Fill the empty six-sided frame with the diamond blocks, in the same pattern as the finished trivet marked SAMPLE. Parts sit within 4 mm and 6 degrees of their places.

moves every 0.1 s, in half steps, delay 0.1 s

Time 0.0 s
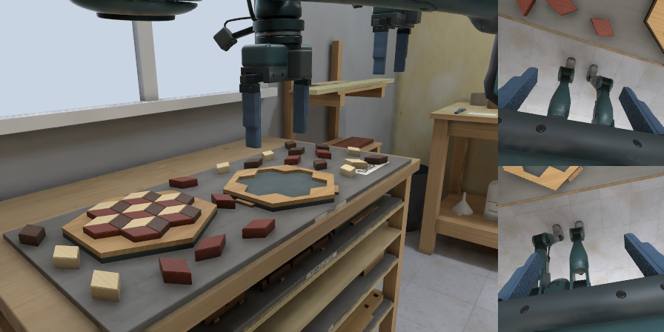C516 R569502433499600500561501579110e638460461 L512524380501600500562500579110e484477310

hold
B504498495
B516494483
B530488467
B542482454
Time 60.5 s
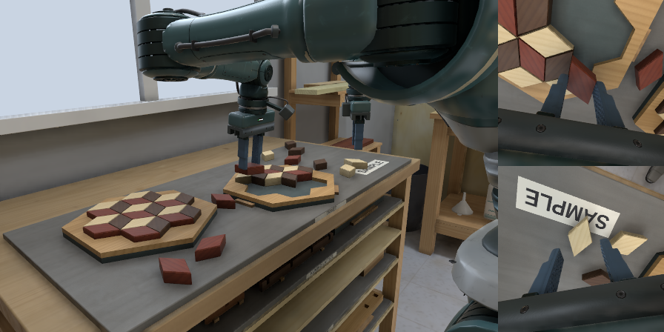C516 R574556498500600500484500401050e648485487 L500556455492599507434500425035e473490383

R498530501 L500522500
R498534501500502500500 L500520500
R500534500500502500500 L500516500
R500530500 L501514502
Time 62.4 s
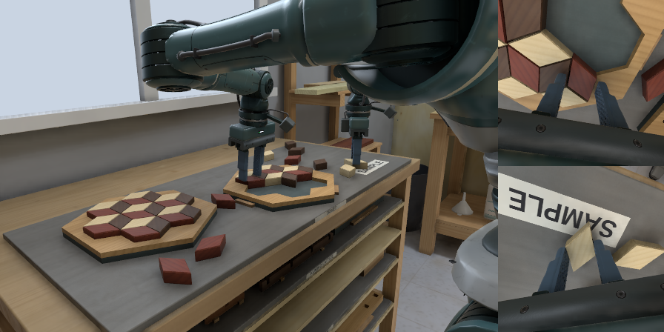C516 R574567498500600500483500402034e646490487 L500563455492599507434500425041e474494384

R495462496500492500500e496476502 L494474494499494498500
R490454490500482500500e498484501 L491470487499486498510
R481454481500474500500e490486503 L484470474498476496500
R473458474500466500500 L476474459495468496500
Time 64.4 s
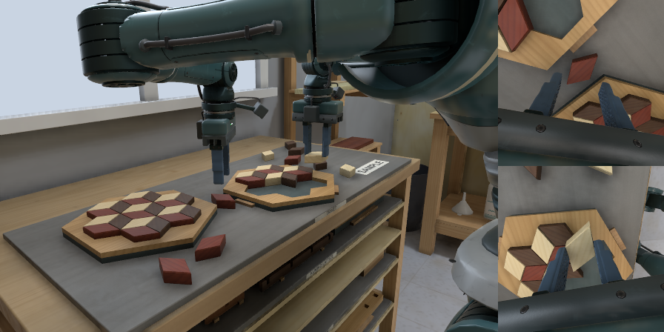C516 R539552464500600500586500449034e610484487 L486556431500600500487500401051e463490361

R471510470499466503500
R477512478501468502500
R485514485500476500500
R491512491500486500500
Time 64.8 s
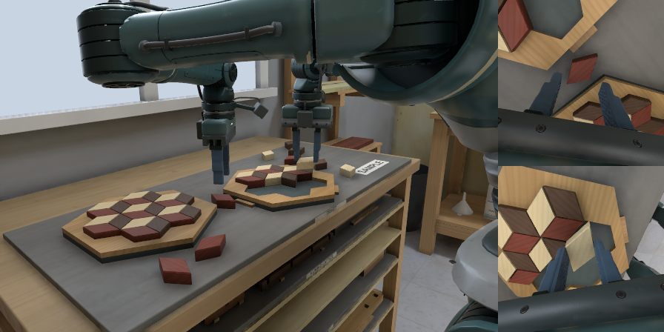C516 R532554457499600500597501474034e602485484 L486556431500600500487500401051e463490361

R496508497500494500500
R500502500
hold
R500498500500500500500
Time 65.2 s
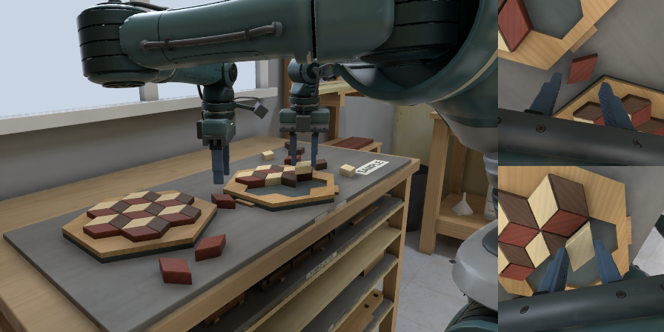C516 R531556456499600500598501480034e601486484 L486556431500600500487500401051e463490361

R500500500 L500502500500500500492
R501508497 L500512500502502499500
R504514495500498500500 L500522500501504497500
R503518496 L500530500499504498500
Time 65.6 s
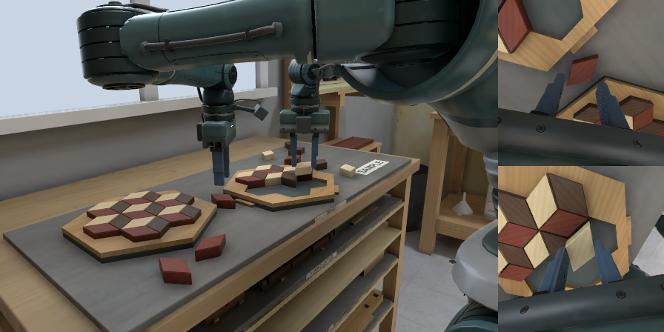C516 R531557456499600500598501481034e601486484 L486558431500600500486500401043e463491360

R502518499 L500534500500504500500
R498516501 L500534500
R496514502 L500530500
R498514501 L500522500
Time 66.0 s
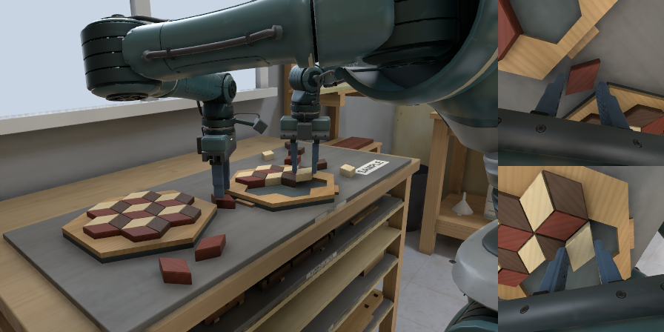C516 R531561455499600500598501482034e600489484 L486566431501600500484500401043e464495361

R501510502 L500512500
L500506500
R500502500 Le500492504
hold
